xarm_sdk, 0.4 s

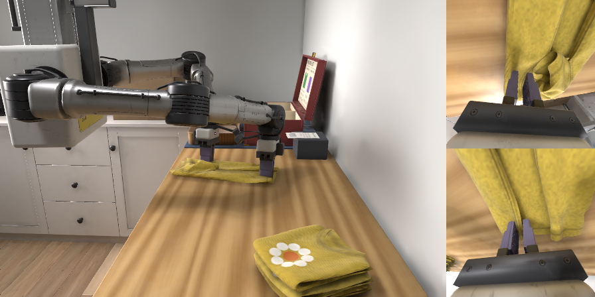R 632 -58 25, -5 -15 -99, 31 94 -16, 12. L 441 68 31, -5 -15 -99, -31 -94 16, 13. Base. Camera 496 -1065 427, 0 95 -31, 100 -1 -1
right.set_servo_cartesian([632.0, -57.6, 25.2, -170.9, -0.1, 161.8])
right.set_gripper_position(113)
left.set_servo_cartesian([441.3, 68.4, 30.6, 170.6, 0.1, -18.2])
left.set_gripper_position(116)
base.move(0.0, 0.0, 0.0)

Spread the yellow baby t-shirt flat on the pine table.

right.set_servo_cartesian([633.9, -54.6, 56.7, -176.4, -0.2, 161.9])
left.set_servo_cartesian([446.3, 78.5, 60.8, 176.1, 0.0, -18.1])
base.move(0.0, -0.1, 0.0)
